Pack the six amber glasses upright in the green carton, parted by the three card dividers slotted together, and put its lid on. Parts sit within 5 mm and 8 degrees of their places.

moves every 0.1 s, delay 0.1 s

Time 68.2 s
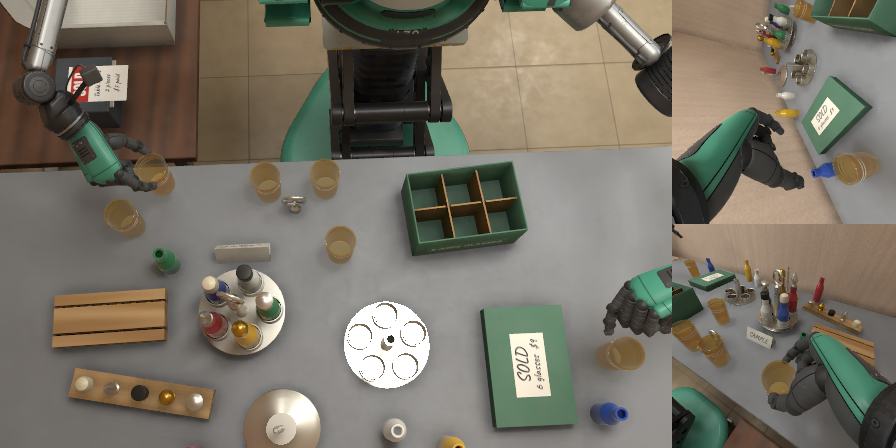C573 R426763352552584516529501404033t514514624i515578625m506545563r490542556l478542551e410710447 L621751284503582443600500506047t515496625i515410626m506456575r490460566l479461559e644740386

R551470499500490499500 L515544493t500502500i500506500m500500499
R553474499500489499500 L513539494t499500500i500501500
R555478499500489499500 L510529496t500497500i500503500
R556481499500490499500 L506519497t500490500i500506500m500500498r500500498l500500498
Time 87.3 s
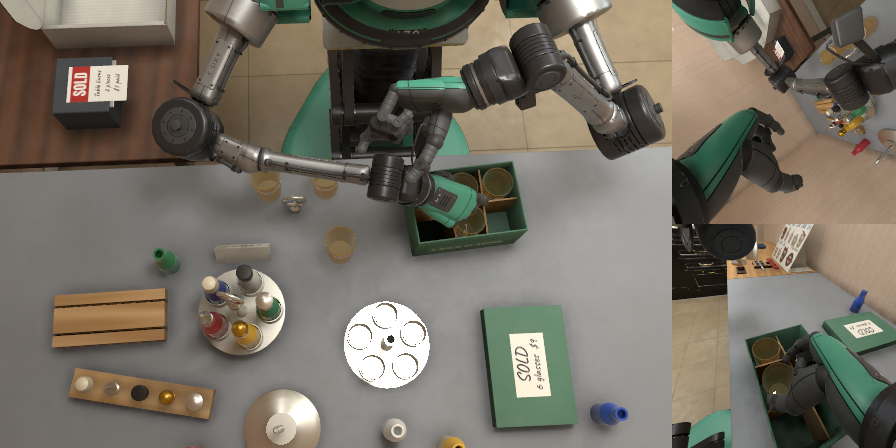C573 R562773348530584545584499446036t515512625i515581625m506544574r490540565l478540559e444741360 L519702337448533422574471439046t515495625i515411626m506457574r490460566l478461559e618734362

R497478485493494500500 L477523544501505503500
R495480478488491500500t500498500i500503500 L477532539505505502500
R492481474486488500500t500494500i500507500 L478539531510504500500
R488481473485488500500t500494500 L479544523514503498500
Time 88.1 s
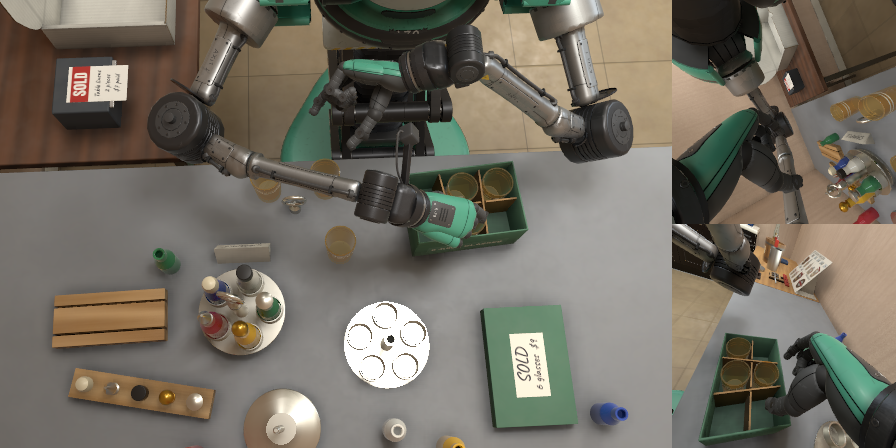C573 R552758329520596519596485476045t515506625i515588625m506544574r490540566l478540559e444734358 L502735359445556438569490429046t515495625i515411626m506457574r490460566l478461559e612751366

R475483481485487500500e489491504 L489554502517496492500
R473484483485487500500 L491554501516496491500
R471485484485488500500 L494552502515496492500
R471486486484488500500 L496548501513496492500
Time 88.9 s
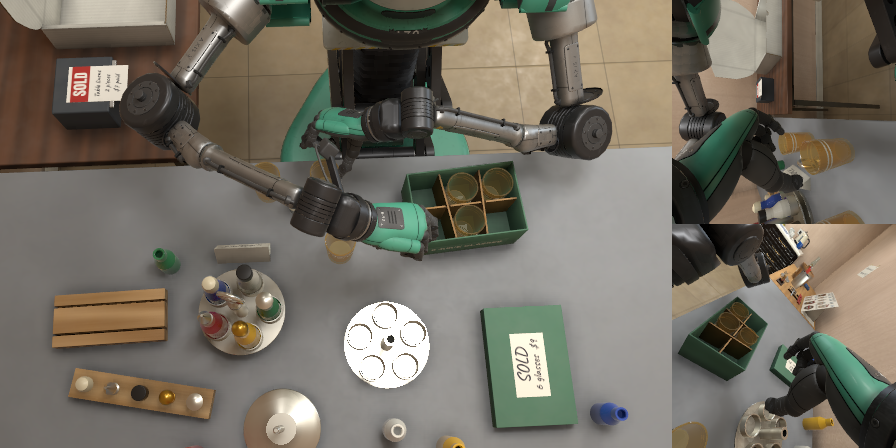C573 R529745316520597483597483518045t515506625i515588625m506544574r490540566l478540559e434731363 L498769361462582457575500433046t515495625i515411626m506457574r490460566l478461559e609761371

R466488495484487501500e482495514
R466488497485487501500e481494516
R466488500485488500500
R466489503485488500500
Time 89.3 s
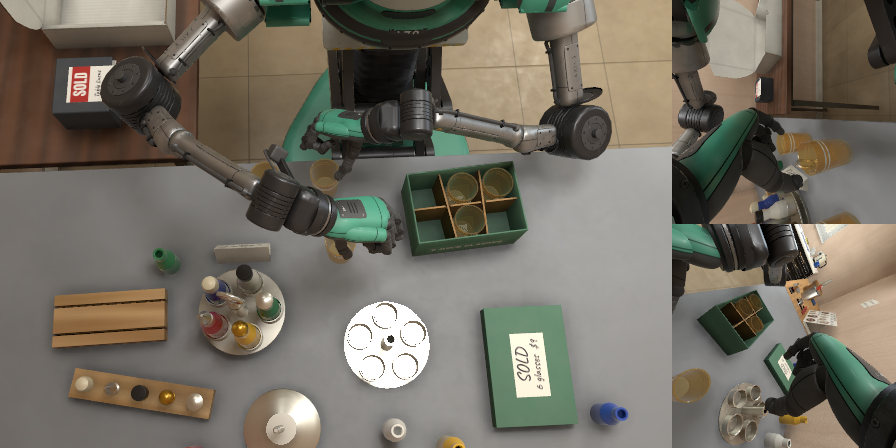C573 R515740313525591466592489538045t515506625i515588625m506544574r490540566l478540559e426729370 L498769360462582457575500433046t515495625i515411626m506457574r490460566l478461559e609761371

R467491507485488501500
R470492510487489501500
R478494510490491500500
R485497508493494500500
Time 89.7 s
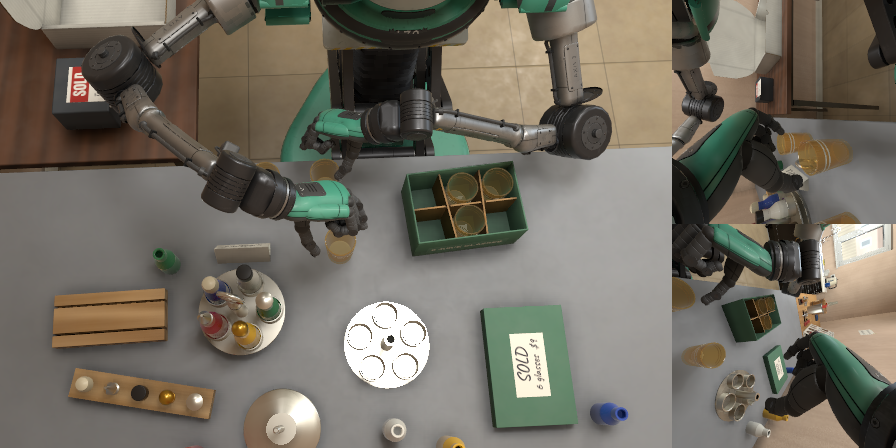C573 R503737316531583454585498553045t515506625i515588625m506544574r490540566l478540559e418728379 L498769361462582457575500433046t515495625i515411626m506457574r490460566l478461559e609761371

R493499505
R498499502499499501500
hold
hold
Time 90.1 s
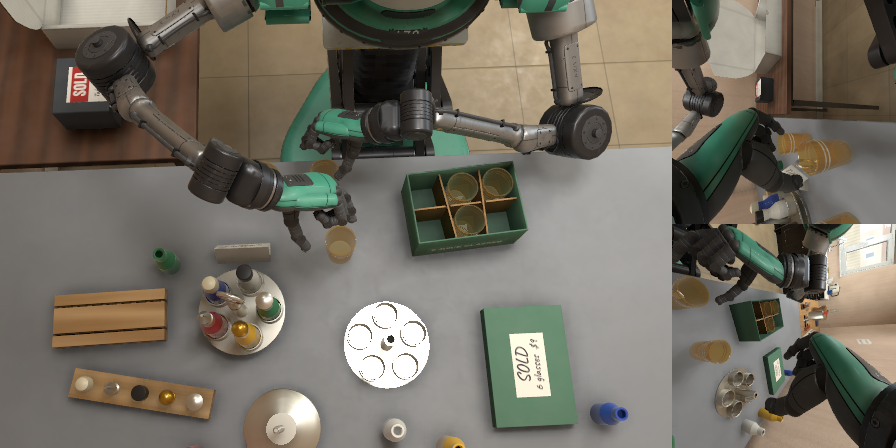C573 R501736317531582452583500555045t515506625i515588625m506544574r490540566l478540559e417728381 L498769360462582457575500433046t515495625i515411626m506457574r490460566l478461559e609761371

R500500500 L502505498
L503511496t501499500i500501500
L504516495t501498500i500502500
L503517496t500493500i500506500m500500498r500499498l501500498
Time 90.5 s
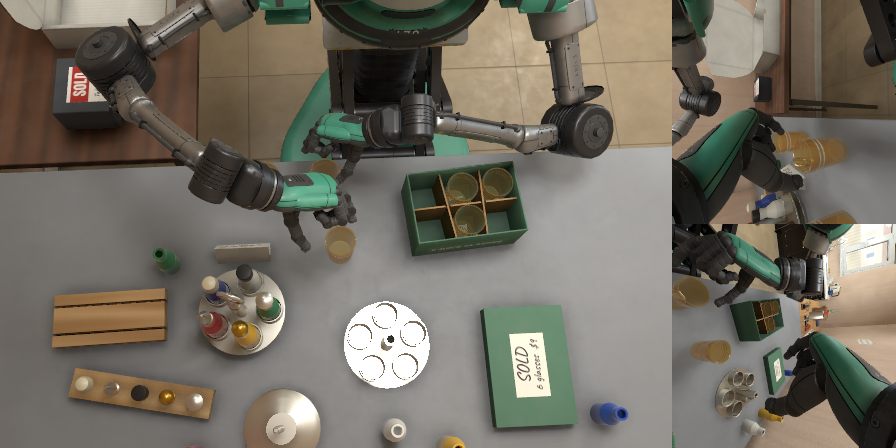C573 R501736317531582452583500555045t515506625i515588625m506544574r490540566l478540559e417728380 L499773359462582457575500433045t515495625i515412626m506457574r490460566l478461559e610762373

L502516497t500501500i500499500m500500501r500500501l501500500
L501513499t500496500i500504500m500500499r499500500
L500507500t500502500i500498500m500500501r500500501
Ll500500501
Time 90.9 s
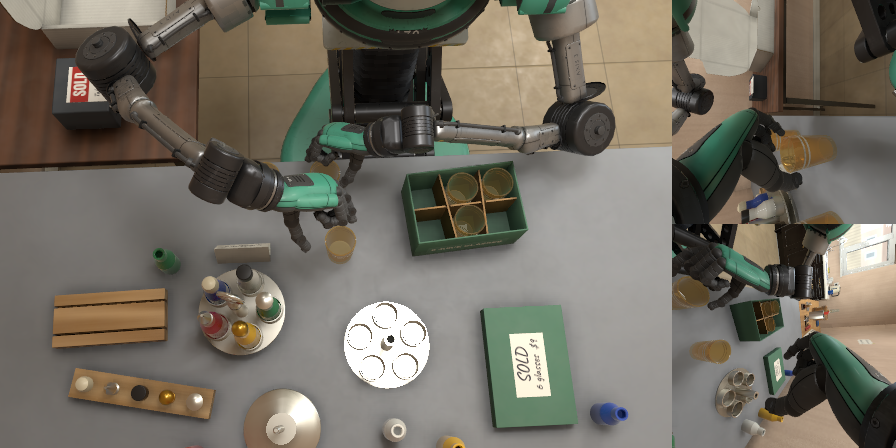C573 R501736317531582452583500555045t515506625i515588625m506544574r490540566l478540559e417728380 L500778359462582457575500433040t515491625i515415626m506457573r490460566l479461559e612764375

hold
Lt500499500i500501500
Lt500497500i500503500
hold
Lt500497500i500503500
Lt500497500i500503500
Li500503500
Lt500497500i500504500
Lt500497500i500504500
Lt500497500i500505500
Lt500502500i500502500
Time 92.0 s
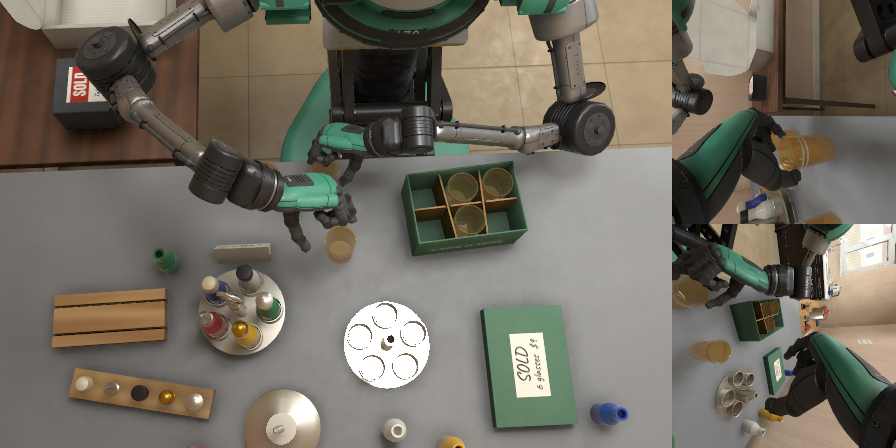C573 R501736317531582452583500555045t515506625i515588625m506544574r490540566l478540559e417728380 L500778359461582457575500433034t515488625i515421626m506457574r490460566l479461560e612764375

Lt500497499i500504499l500500499
Lt500492499i500508499m500500497r500500497l500500498
Lt501487498i501511498l501500497
Lm500500497r500500497
Lt500487499i501512498m500500497r500500497l501499497
Lm500500497r500500497
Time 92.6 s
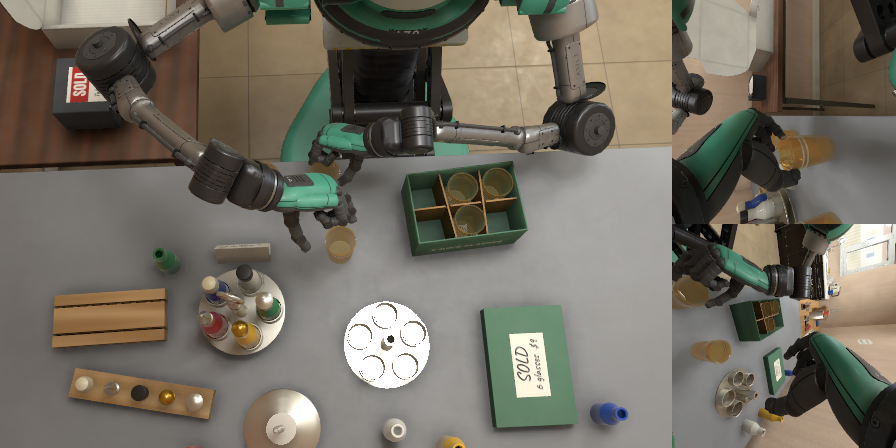C573 R501736317531582452583500555045t515506625i515588625m506544574r490540566l478540559e417728380 L500779359462582457575500433032t515486624i515423625m506457571r490460563l479461557e612764375

Lm500500497r500500497l500500498
Lm500500497r500500497l500500498
hold
L500499500m500500497r500499497l500499498
hold
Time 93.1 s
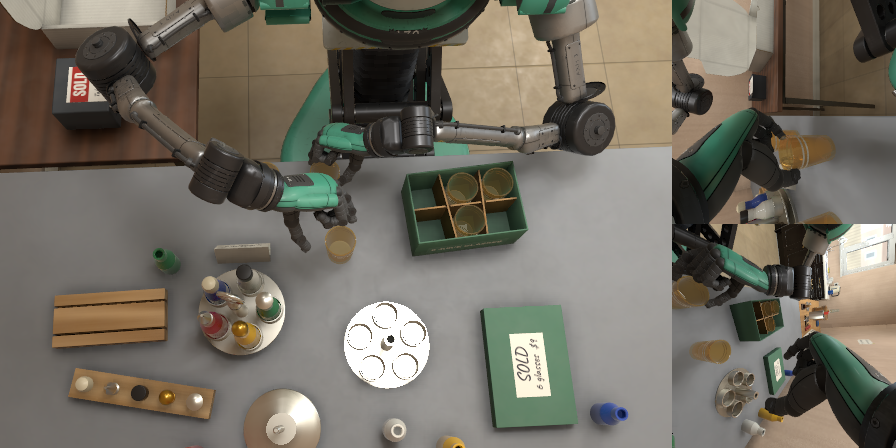C573 R501736317531582452583500555045t515506625i515588625m506544574r490540566l478540559e417728380 L500778358462582457575500433032t515486624i515423625m506456565r491459557l479460552e612764375

hold
L501490500m500499498r499499499l500499499
L503480499
L509469496
L516462492m500499499r500499499l500499499
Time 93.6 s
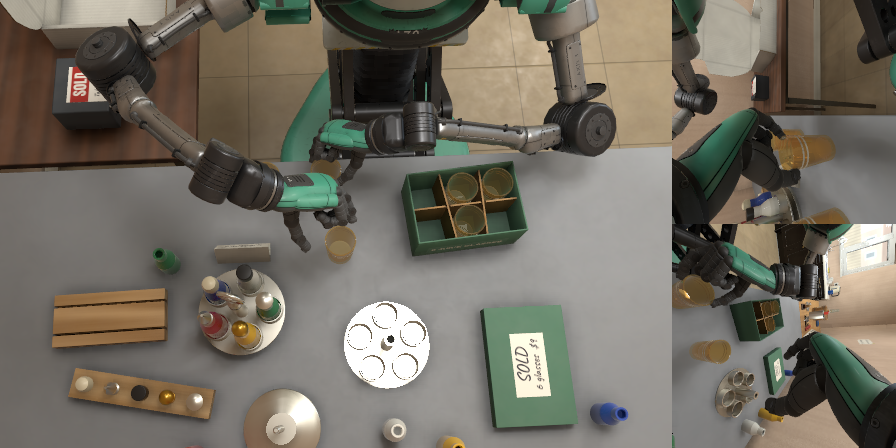C573 R501736317531582452583500555045t515506625i515588625m506544574r490540566l478540559e417728380 L501772358461582457575500433032t515486624i515423625m506456563r490458557l478459552e612761373

L524459487500499500500
L531461484
L536466481500498500500
L539470479500497500500
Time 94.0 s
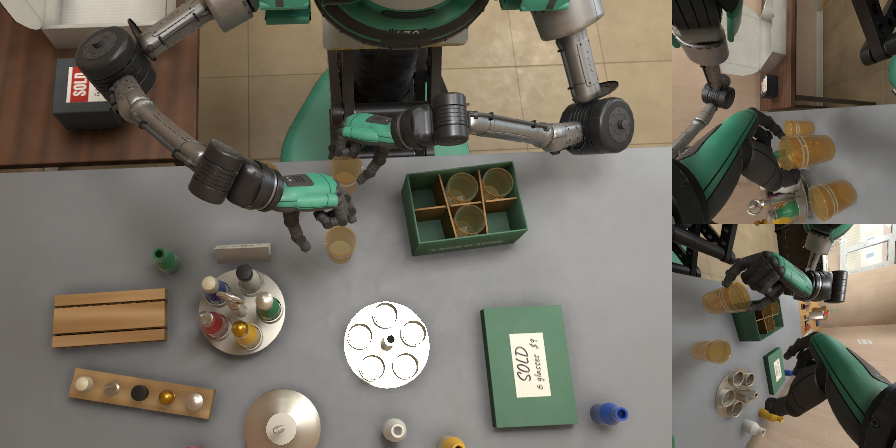C573 R501736317531582452583500555045t515506625i515588625m506544574r490540566l478540559e417728380 L513756352462582456576500435033t515486624i515423625m506455562r490458556l478458551e619754371

L542475478500497500500
L544479477500497499500
L545485476500497499500
L545490475500497500500
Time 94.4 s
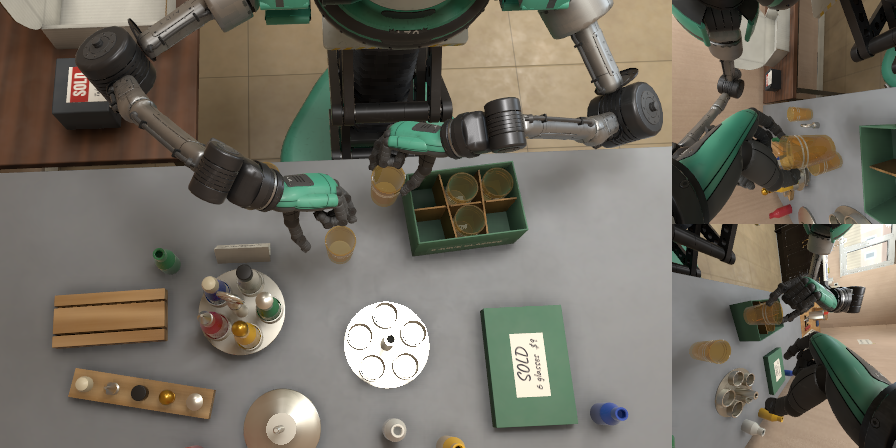C573 R501736317531582452583500555045t515506625i515588625m506544574r490540566l478540559e417728380 L531747343464582455578500438033t515486624i515423625m506455562r490458556l478458551e629750376

L544497476
L539503479500498500500
L529508485500498499500
L518509491500498499500
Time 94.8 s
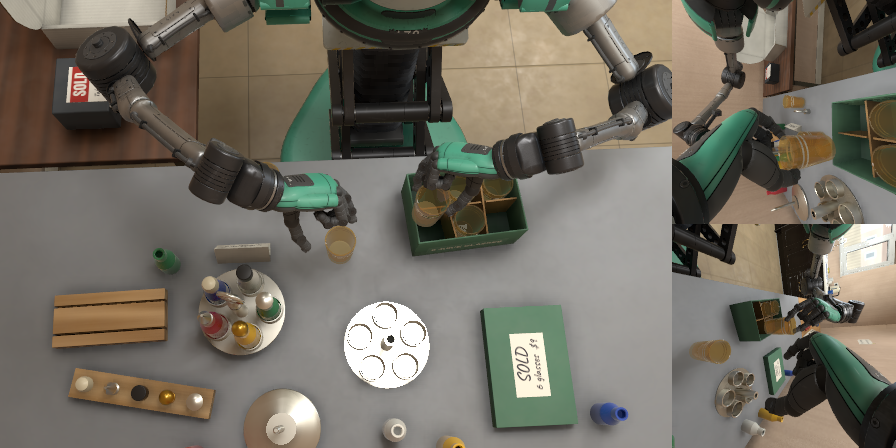C573 R501736317531582452583500555045t515506625i515588625m506544574r490540566l478540559e417728380 L546748334465582454580501440033t515486624i515423625m506455562r490458556l478458551e637749382

L508506495
hold
hold
hold
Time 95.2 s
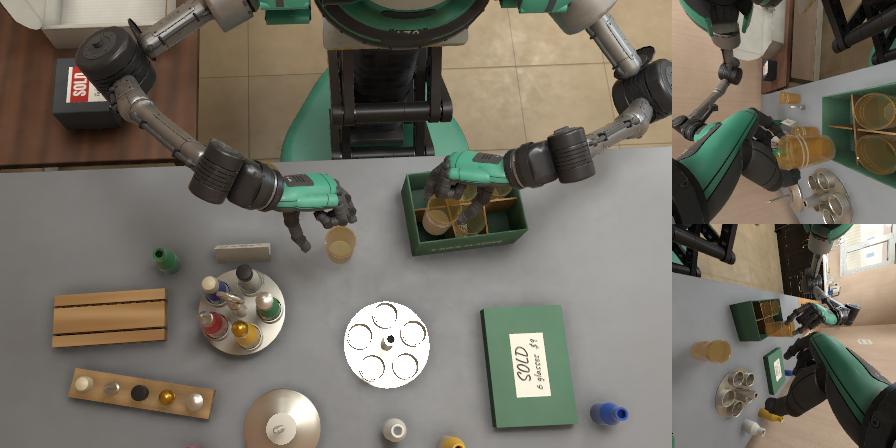C573 R501736317531582452583500555045t515506625i515588625m506544574r490540566l478540559e417728380 L549750333466582454581500441033t515486624i515423625m506455562r490458556l478458551e638750384

L500507504
L500517506
L501528505499500499500
L500534502
L500538501
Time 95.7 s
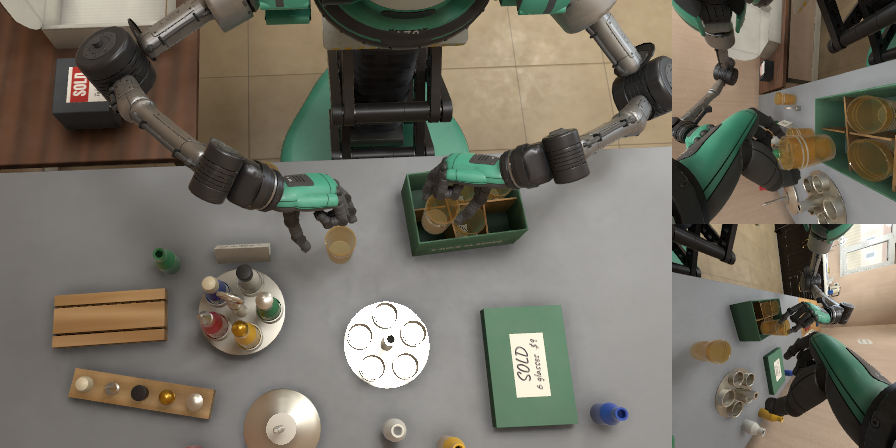C573 R501736317531582452583500555045t515506625i515588625m506544574r490540566l478540559e417728380 L549758335466582453580499441033t515486624i515423625m506455562r490458556l478458551e640753389

L500538500
L500531500
L500522501
L500515501t499488498r500499500
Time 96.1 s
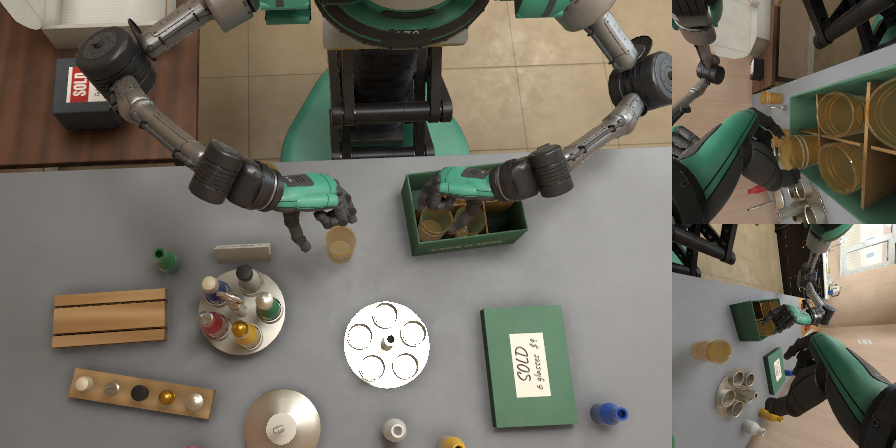C573 R501736317531582452583500555045t515506625i515588625m506544574r490540566l478540559e417728380 L548772335466582453580499441033t515486624i515423625m506455562r490458556l478458551e640757393

L500511501
L500508500
L500506500t500491499i501509499
L500504500t500497500i500503500
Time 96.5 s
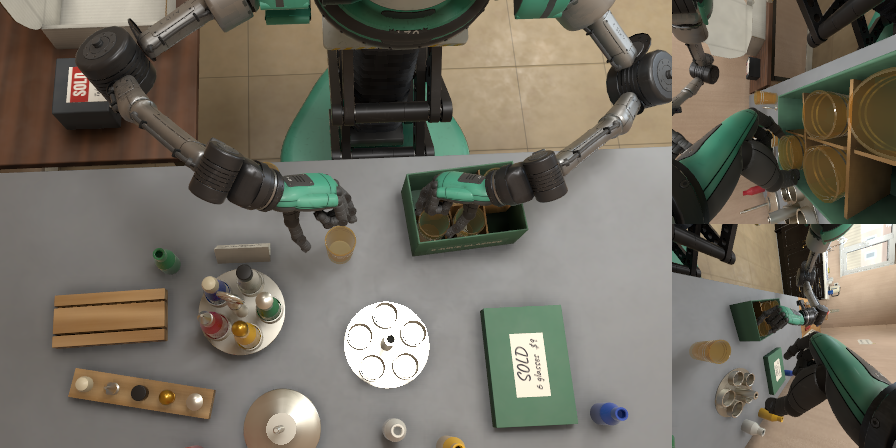C573 R501736317531582452583500555045t515506625i515588625m506544574r490540566l478540559e417728380 L548776335466582453580499440033t514486624i515423625m506455562r490457556l478458551e640758395

Lt501500500i500499500
Lt501501500i500499500
Lt500502500i500498500
hold
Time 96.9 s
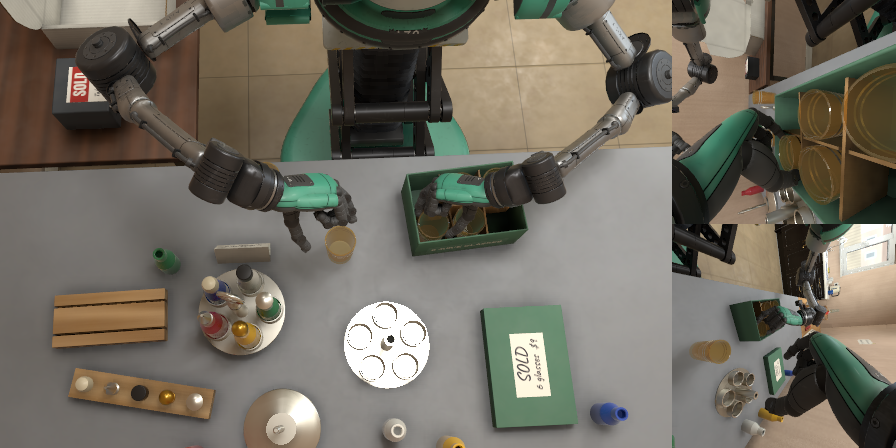C573 R501736317531582452583500555045t515506625i515588625m506544574r490540566l478540559e417728380 L548777335466582453580499441035t515488624i515421625m506455562r490457556l478458551e640758395

hold
hold
R501507503 L501494500t499501500
R502516506 L501489501i500498500
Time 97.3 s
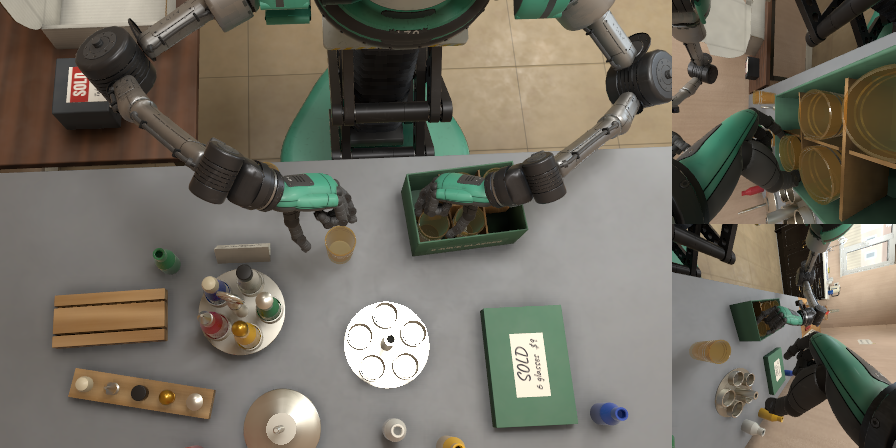C573 R501736317531582452583500555045t515506625i515588625m506544574r490540566l478540559e417728381 L548777335466582453580499440036t515489624i515421625m506455562r490457556l478458551e640758395

R502527510 L501482501501499500500i500499500
R503535512 L501477499502498501500
R505541515e490503519 L501471492506494502500t500499500m500501504r500502503l500502503
R505544516 L501467485510490502500t501502500i500496500m500502507r500501503l500501503
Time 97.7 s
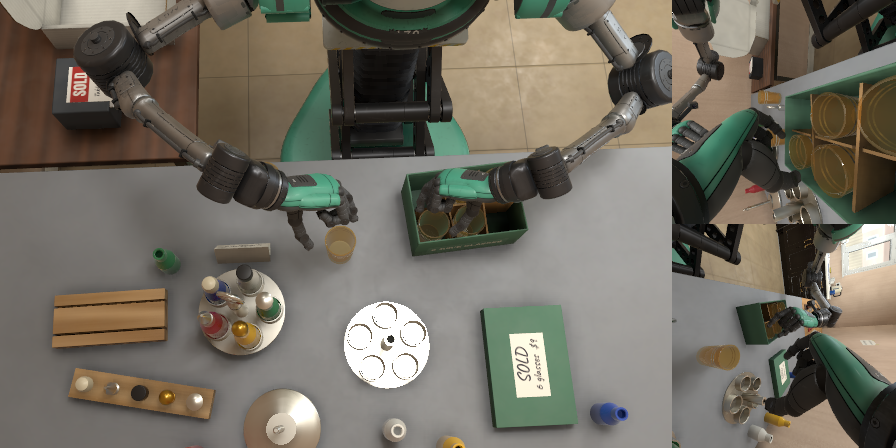C573 R503748321531582452583500555045t515506625i515588625m506544574r490540566l478540559e414731387 L549769335466582454582501442037t514490624i515419625m506455563r490457556l478458551e640756392

R504542516 L501464479512487503500t501505500i500492500m500501508r500502507l501502506
R504538514 L502464476512486503500i500493500m500501507r500500504l501501503
R504528510 L502464474512485503500m500500505r500501502l500500502
R502518507 L502465472513485503500r500500502l500500502
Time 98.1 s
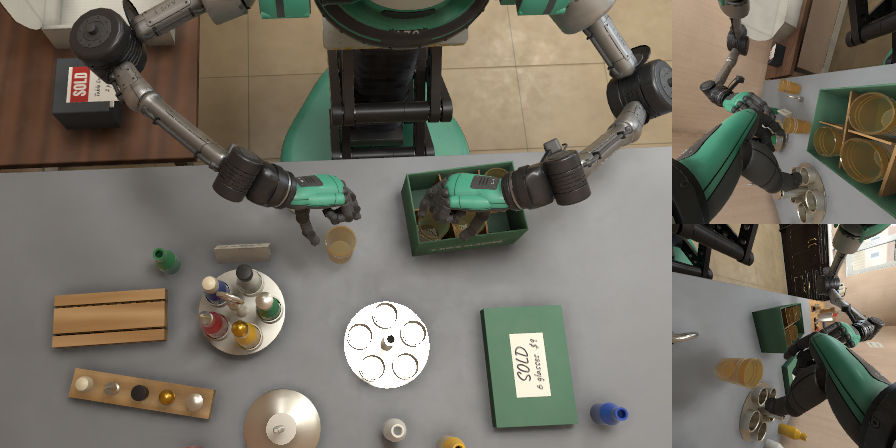C573 R504765327531582452583500555045t515506625i515588625m506544574r490540566l478540559e411732392 L550755326471588462591513459044t515494624i515412625m506457572r490459562l479460556e636751383

R501508504 L502466471513485503500
L502467471512486503500m500500501
L502467470512486503500r500500502l500500501
L503468470512486503500l500500501
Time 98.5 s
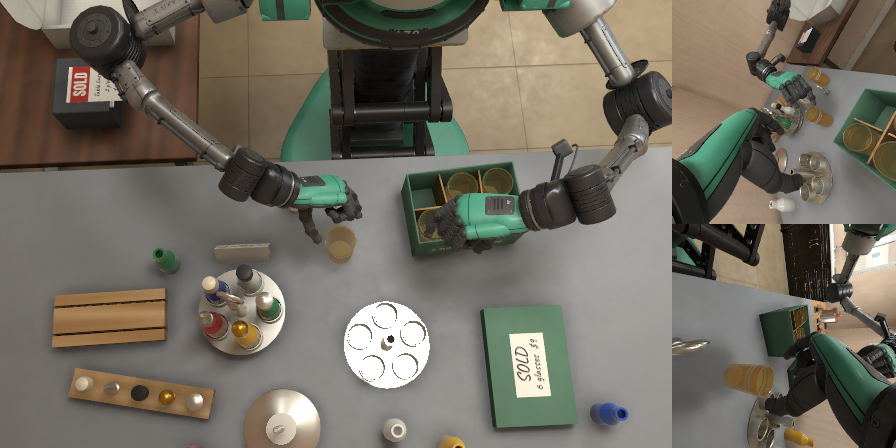C573 R505768329531582452583500555045t515506625i515588625m506544574r490540566l478540559e411732393 L551742314474593473596522482045t515495624i515412625m506457574r490459564l478460558e630744373

L502469470512485503500
L502469470512485503500r500501501
L502470471511486503500l501501501e486473484
L502473473510487502500
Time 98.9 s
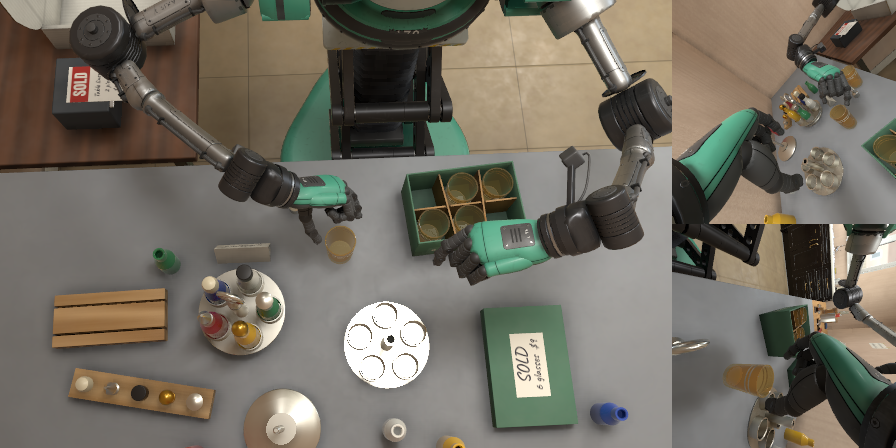C573 R505768328531582452583500555045t515506625i515588625m506544574r490540566l478540559e411732393 L552729302474595485596527507045t515495624i515412625m506457574r490460566l478460559e623734365

L502479480508490502500
L501487487506493501500
L501493494
hold
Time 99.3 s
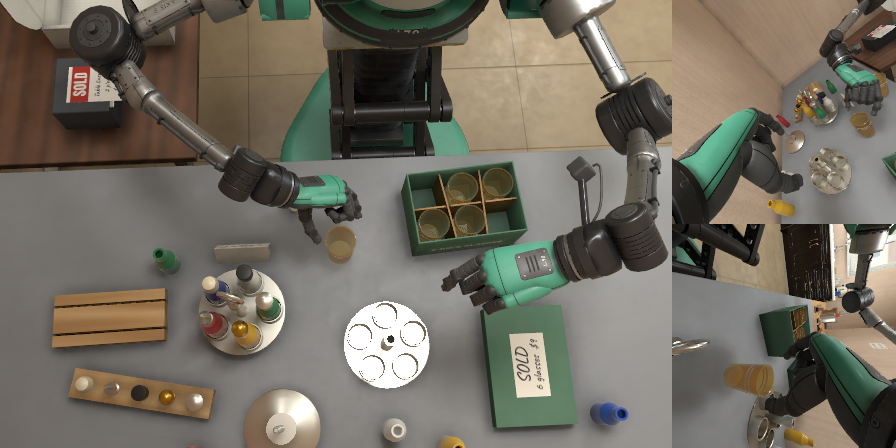C573 R505768328531582452583500555045t515506625i515588625m506544574r490540566l478540559e411732393 L553722295474596492594528522045t515495624i515412625m506457574r490460566l479461560e620728362

hold
hold
R501505496
R502511492500500499500
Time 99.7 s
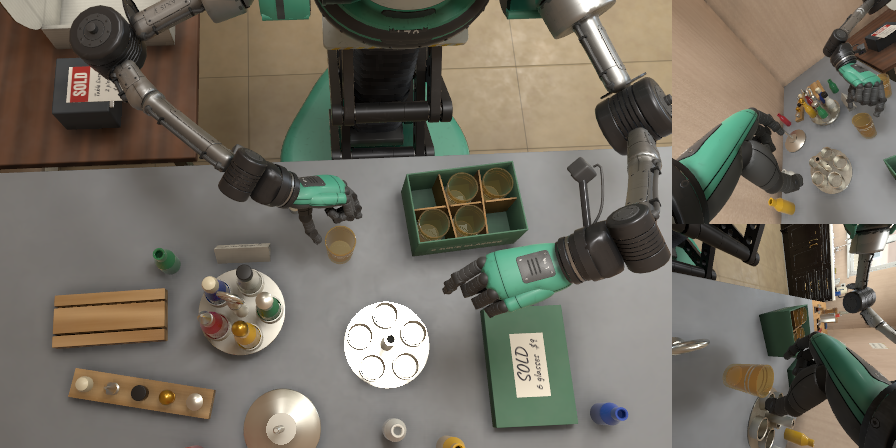C573 R505768328531582452583500555045t515506625i515588625m506544574r490540566l478540559e411733392 L553721295474596492594528522045t515495624i515412625m506457574r490460566l479461560e620728362

R503517491t500504500i501496500r500500499
R502518493t500501500i500499500r500501500
R502516496t500504500i500496500r500500499
R500513498t500498500i500502500r500500501
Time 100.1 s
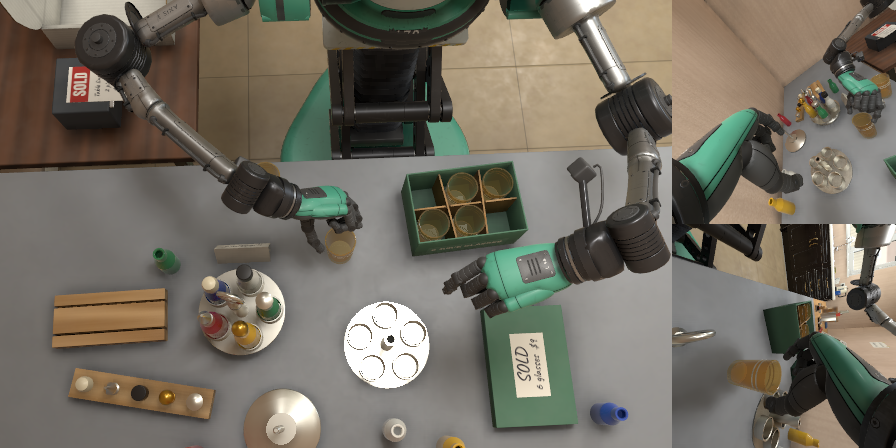C573 R506775325532582452583499555042t515508625i515586625m506544574r490540566l478540559e413736391 L553721295474596492594528522045t515495624i515412625m506457574r490460566l479461560e620728362

R500508500
Rt500498500
hold
Rt500501500i500497500
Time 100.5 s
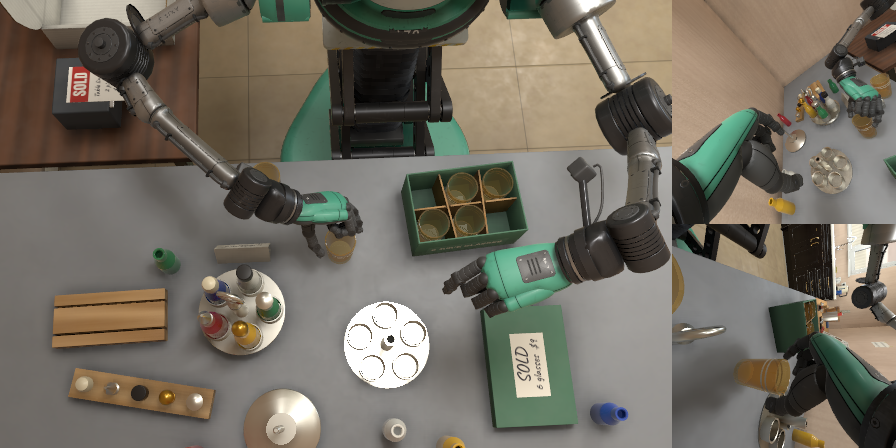C573 R506778325532582452583500555044t515507625i515587625m506544574r490540566l478540559e413737391 L553721295474596492594528522045t515495624i515412625m506457574r490460566l479461560e620728362

Rt500503500i500495500
hold
Rt500503500i500495500
Rt500503500i500495500
Ri500495500
Rt500503500i500495500
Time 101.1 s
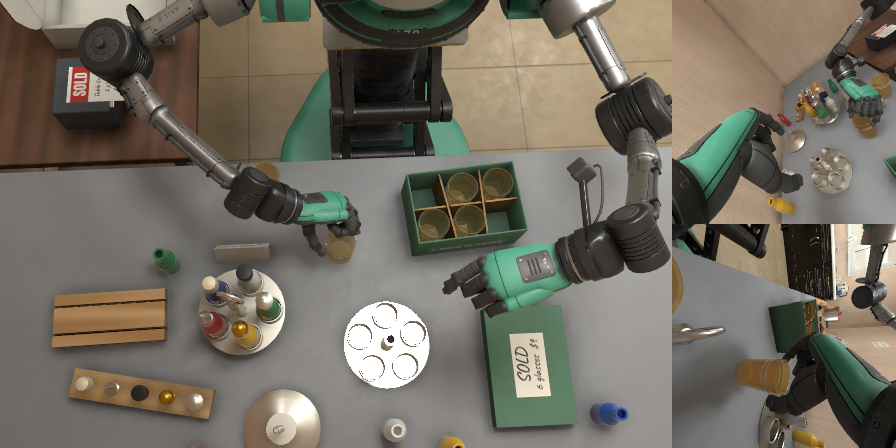C573 R506778325532582452583500555036t515510625i515580626m506544574r490540566l478540559e413737391 L553721295474596492594528522045t515495624i515412625m506457574r490460566l479461560e620728362

Rt500503500i500495500
Rt500499500i500501500
Rt500503500i500496500r500500499
Rt501508499i501491499m500500497r500500497l501500498
Rt501512499i501487498
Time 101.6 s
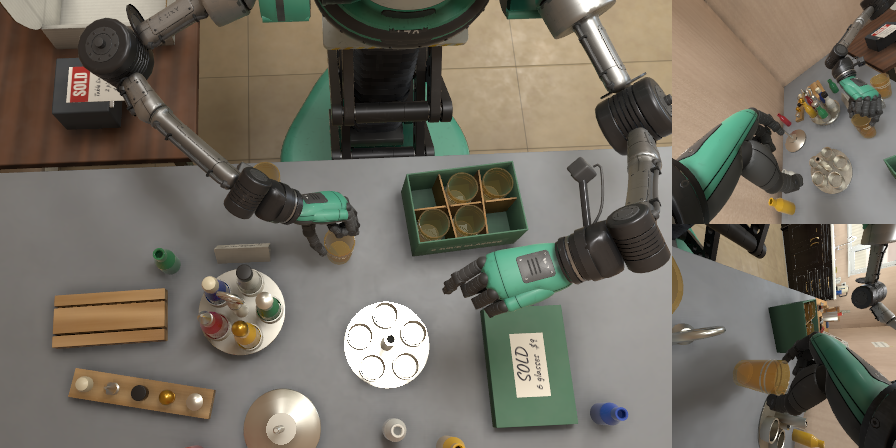C573 R506778325532582452583500555034t515512625i515577626m506544573r490540565l479540559e413737391 L553721295474596492594528522045t515495624i515412625m506457574r490460566l479461560e620728362

Ri501489498m500500497r500500497l501500497
Rt500513499i501487498m500500497r500500497
Rm500500497r500500497l500500498
Rm500500497r500500497l500500498
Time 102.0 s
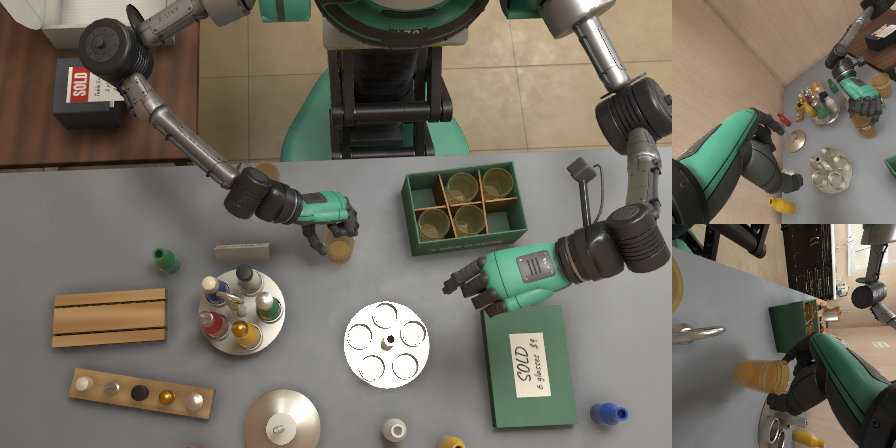C573 R506778325532582452583500555033t515512625i515576625m506544569r490540562l479540556e413737391 L553721295474596492594528522045t515495624i515412625m506457574r490460566l479461560e620728362

Rm500500497r500500497l500500498
R500498501
R501490501m500500497r500501497l500501498
R502480501
R508468501500498500500m500500497l500501498
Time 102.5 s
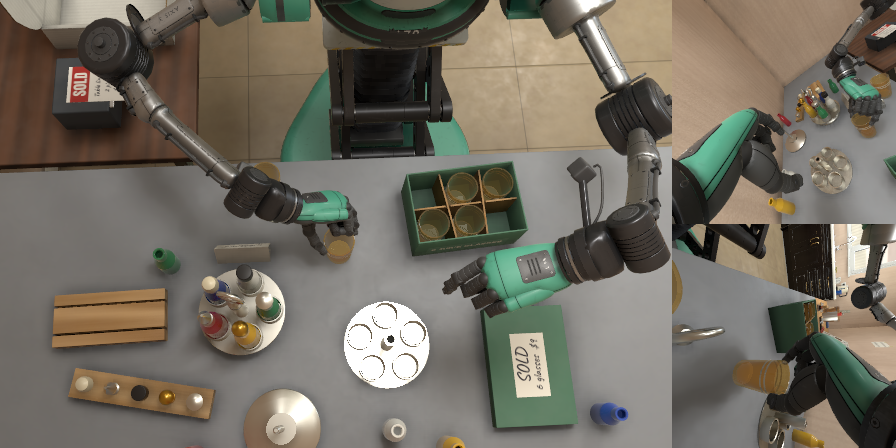C573 R506775325532582452583499555033t515512625i515576625m506544565r490540558l479540553e413736390 L553721295474596492594528522045t515495624i515412625m506457574r490460566l479461560e620728362

R515460503500496500500e506494484
R523456505500494500500m500501498r499501499l500501499e511495477
R529457506500494500500e516497472
R537460507500494500500e521499467
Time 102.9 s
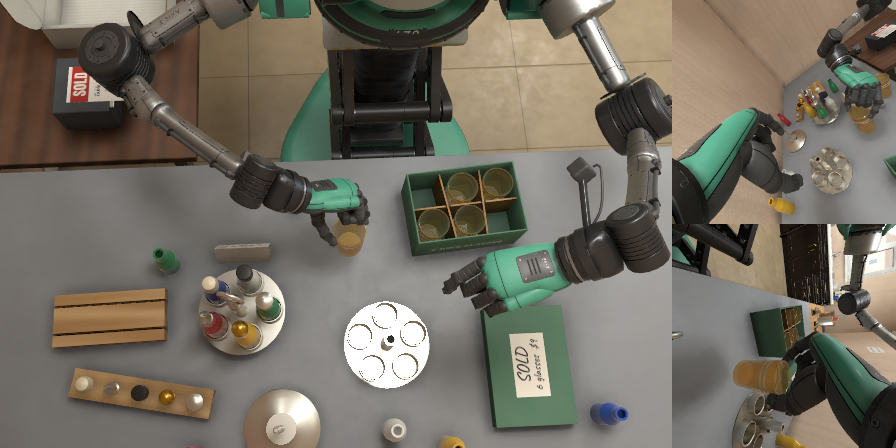C573 R513760326535582454580500560033t515512625i515576625m506544563r490541557l478541552e417734382 L553721295474596492594528522045t515495624i515412625m506457574r490460566l479461560e620728362

R542466508500494500500r500502499e525499465
R546472509500494500500e530499464
R548477509500494500500e533498465
R550483511500494499500e536497467
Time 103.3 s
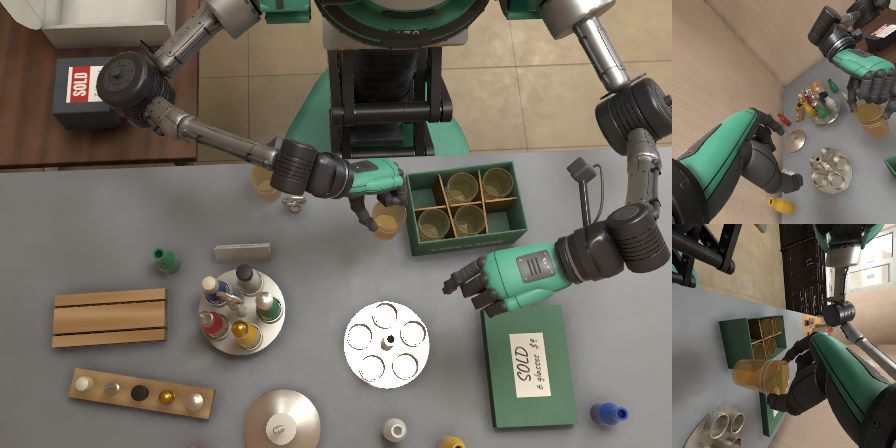C573 R531747330538582457575500567033t515512625i515576625m506545562r490543556l478542551e429734368 L553721295474596492594528522045t515495624i515412625m506457574r490460566l479461560e620728362

R551488511500494499500e538497470
R552492511499494499500e540498473
R553496511500494500500e542497475
R553500510500494500500e543497478
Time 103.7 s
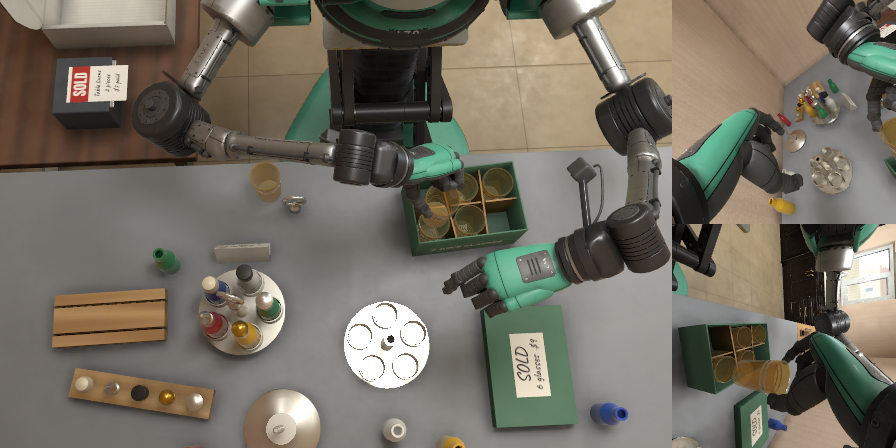C573 R552742335542582461569500573033t515512625i515576625m506545562r490543556l478542551e446732356 L553721295474596492594528522045t515495624i515412625m506457574r490460566l479461560e620728362

R552504510500494499500e543499482
R548509509499494499500e540502487
R542512508499494499500e536503491
R531511507
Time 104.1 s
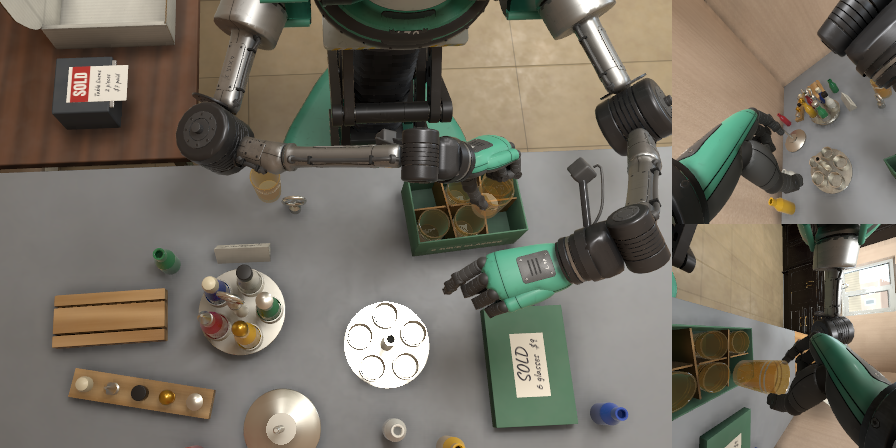C573 R572745339545582465562500578033t515512625i515576625m506545562r490543556l478542551e463732350 L553721295474596492594528522045t515495624i515412625m506457574r490460566l479461560e620728362

R520510504500498499500
R509506502
hold
R500499501
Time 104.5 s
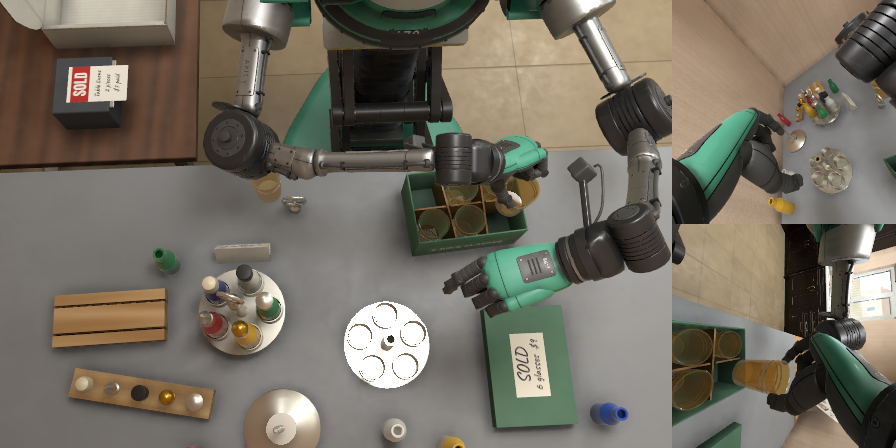C573 R580748340546582466560500580033t515512625i515576625m506545562r490543556l478542551e468733350 L553721295474596492594528522045t515495624i515412625m506457574r490460566l479461560e620728362

hold
hold
hold
R499508496500499500500
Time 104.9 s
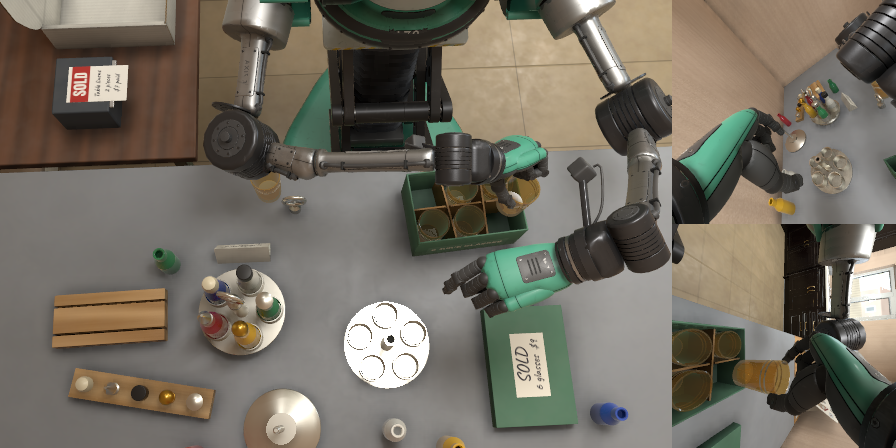C573 R580748341546582466560499580033t515512625i515576625m506545562r490543556l478542551e468733350 L553721295474596492594528522045t515495624i515412625m506457574r490460566l479461560e620728362

R498517492
R498528493
R499534496499500500500
R500539499
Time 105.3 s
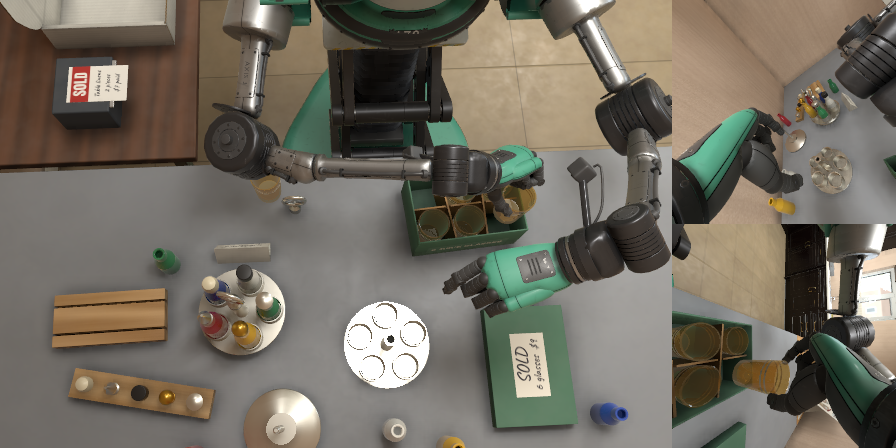C573 R580757338547582466559499581033t515512625i515576625m506545562r490543556l478542551e467739351 L553721295474596492594528522045t515495624i515412625m506457574r490460566l479461560e620728362

R500537500e496515506
R499531501e497511505
R499523500
R500516501
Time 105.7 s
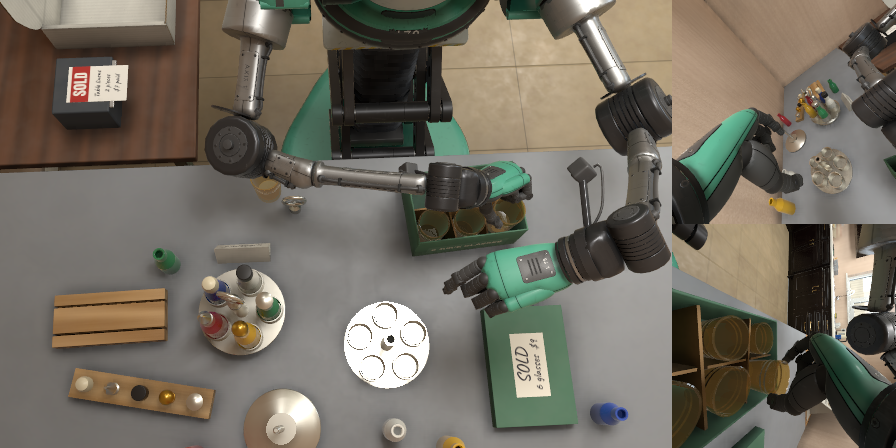C573 R579771338547582466559500581033t515512625i515576625m506545562r490543556l478542551e465744354 L553721295474596492594528522045t515495624i515412625m506457574r490460566l479461560e620728362

R500510500
R500508501
R500507501t500510499i501491499
R500504501t500503500i500497500
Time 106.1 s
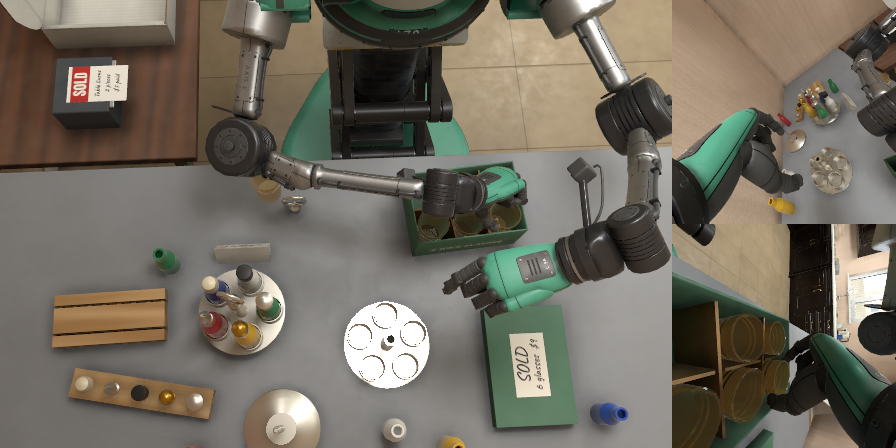C573 R580776338547582466559500581033t515512625i515576625m506545562r490543556l478542551e465746354 L553721295474596492594528522045t515495624i515412625m506457574r490460566l479461560e620728362

R500501500t500499500i500501500
Rt500498500i500501500
Rt500498500i500502500
hold
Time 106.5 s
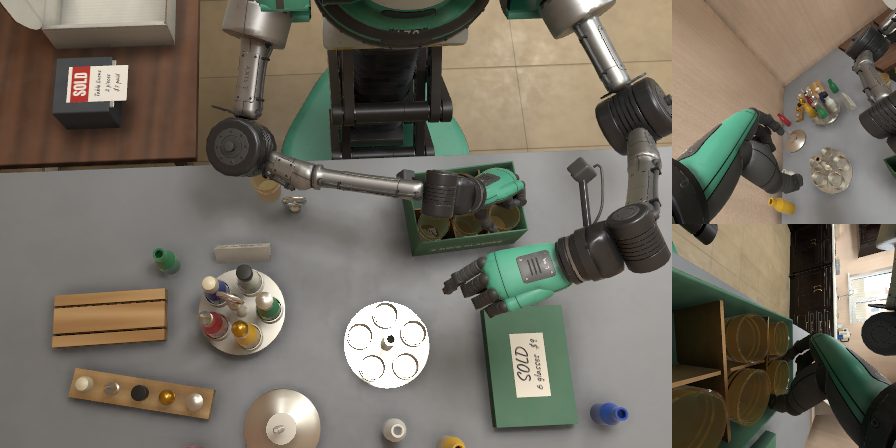C573 R580777338547582466559500581035t516511625i515578626m506545562r490543556l478542551e465747354 L553721295474596492594528522045t515495624i515412625m506457574r490460566l479461560e620728362

Rt500498500
Rt499498500
hold
Rt499497500
hold
R500499500
R499495500
R499489500
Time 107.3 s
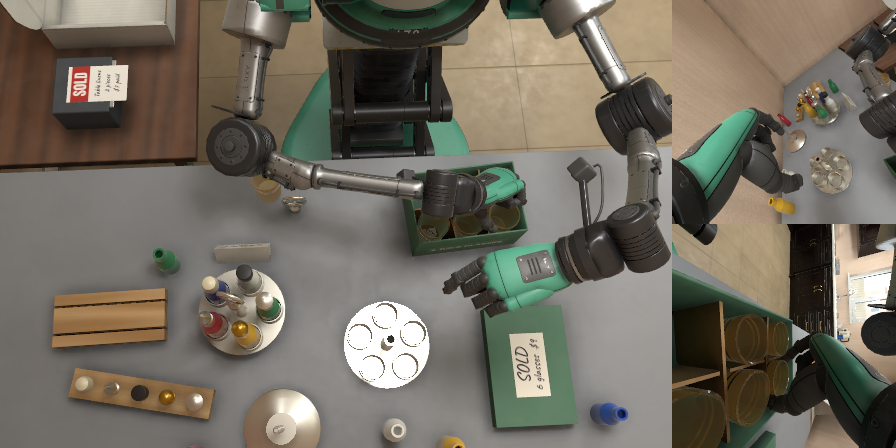C573 R580776338547582466559500581037t516510625i515579626m506545562r490543556l478542551e465746354 L553721295474596492594528522045t515495624i515412625m506457574r490460566l479461560e620728362

R496482499501501500500t498497500
R492477496501502499500
R481473487502506497500t498498500i500501500m500500501r500499501l500500501
R469473478504510496500t500503500i500502500m500499506r500498504l501498503
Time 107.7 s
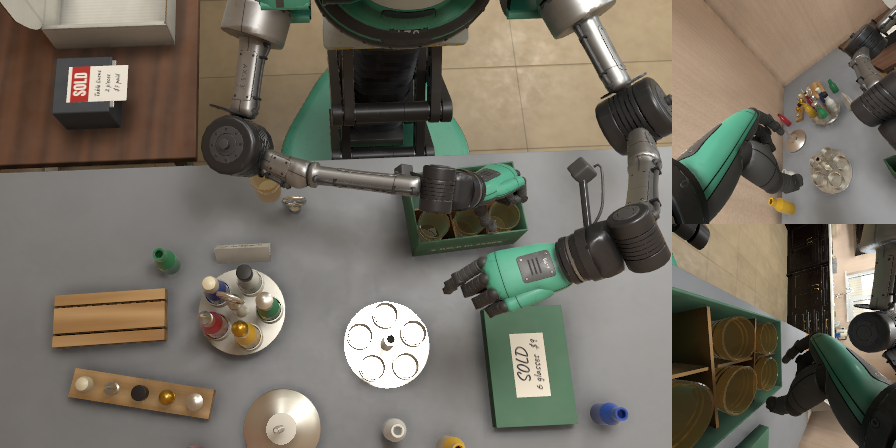C573 R576767336547581465562498578040t514507625i515579626m506545562r490543556l478542551e462744354 L553721295474596492594528522045t515495624i515412625m506457574r490460566l479461560e620728362

R460474471506513495500t501504500m500500507r500499503l500499503e464493508
R456476468506513494500t501504500m500500506r500499506l501498505e464494511
R455478467505513494500m500500506r500499505e466495513
R455479467505513494500m500499505r500500504l500500503
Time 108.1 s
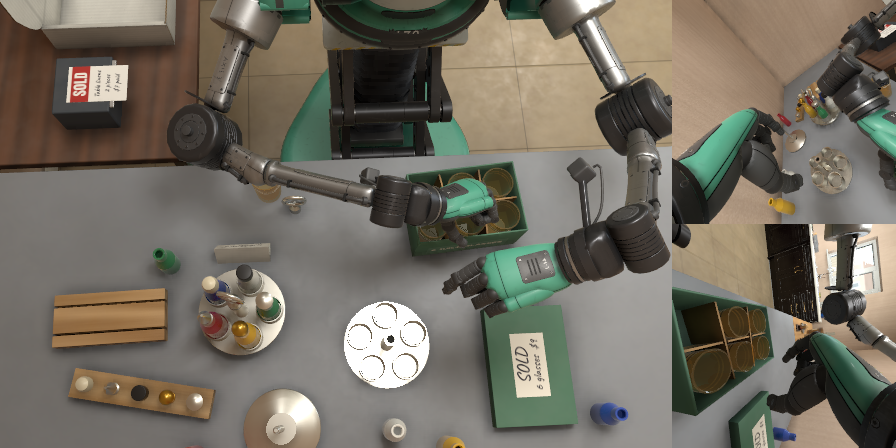C573 R559757323547580463574487565036t515511625i515581626m506544570r490541562l479539557e448741358 L553721295474596492594528522045t515495624i515412625m506457574r490460566l479461560e620728362

R455481467505514494500r500500502l500500502
R455482466505514494500r500500502l500500502
R455483465505514495500
R455483465506513495500e481493511
